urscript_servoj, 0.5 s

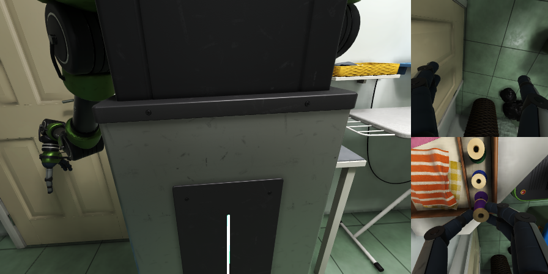R joints -24 15 118 -14 -93 -161, 538 -46 869, 3 4 -100, -100 1 -3, 16, tips 0 -17 145, 12 17 146, -12 17 147. L joints 47 36 56 -28 -112 -48, 447 677 703, 11 10 -99, -99 -3 -12, 126, tips 0 75 145, 12 -74 147, -12 -74 147. Torso joints 494. Base. Camera -350 34 1200, 92 -5 -39, -7 -100 -4
servoj([-0.4128, 0.2688, 2.0557, -0.2496, -1.6244, -2.8046]) # right
rq_move(222) # right
set_thumb([0.000, -0.017, 0.145]) # right
set_index([0.012, 0.017, 0.146]) # right
set_middle([-0.012, 0.017, 0.147]) # right
servoj([0.8132, 0.6364, 0.9777, -0.4935, -1.9491, -0.8439]) # left
rq_move(0) # left
set_thumb([0.000, 0.075, 0.145]) # left
set_index([0.012, -0.074, 0.147]) # left
set_middle([-0.012, -0.074, 0.147]) # left
set_torso([0.494])
set_base([0.000, 0.000, 0.0000])

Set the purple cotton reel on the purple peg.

servoj([-0.4168, 0.2492, 2.0381, -0.2517, -1.5895, -2.7927]) # right
rq_move(252) # right
set_thumb([0.000, -0.006, 0.142]) # right
set_index([0.012, 0.008, 0.143]) # right
set_middle([-0.012, 0.005, 0.143]) # right
set_base([0.000, 0.000, 0.0003])
